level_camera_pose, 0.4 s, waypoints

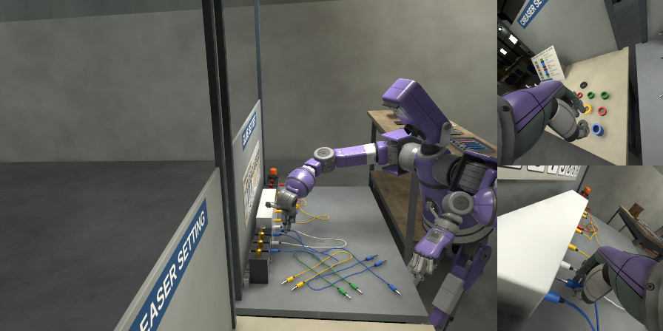R 130 837 1556, -5 100 0, 26 1 96, 8, tips 15 33 124, 23 57 126, 6 56 125, -10 43 56. L 475 675 953, 0 100 0, 84 0 55, 25, tips 15 -27 124, 24 -67 125, 6 -67 125, -10 -40 66. Base. Camera 899, -2 32 95, 100 5 0
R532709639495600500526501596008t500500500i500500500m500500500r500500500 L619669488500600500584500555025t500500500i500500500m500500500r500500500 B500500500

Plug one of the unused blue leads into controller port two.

R530709639495600501528501596000t502513496i498492497m500494498 L619669488500600500583500556025t499500500r499500499
